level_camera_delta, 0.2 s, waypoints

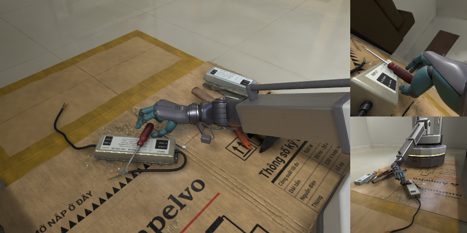R -85 594 581, -70 71 1, -71 -70 7, 44, tips 15 18 122, 23 77 123, 6 77 123, -9 31 79, -18 32 70. Camera 655, 0 68 73, 100 0 0

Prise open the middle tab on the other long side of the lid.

R506498498498507480501t500500500i500500500m500500500r500500499l500500501
